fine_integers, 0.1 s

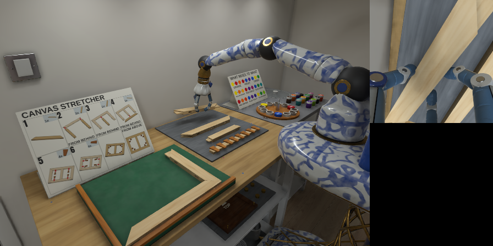R 716 9 879, 11 2 -99, -97 24 -10, 46, tips 0 -35 147, 24 16 145, -24 15 145. Base. Camera -106 833 1325, 69 -59 -42, -66 -75 -2
71621,869,87920,-18751,23925,-789,4560,0,-3546,14666,2377,1597,14533,-2418,1471,14486,0,0,0

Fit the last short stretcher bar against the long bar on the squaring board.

69177,4333,90397,-13782,26320,-672,3058,0,-2047,14308,2029,685,14316,-2112,481,14285,-11,11,2
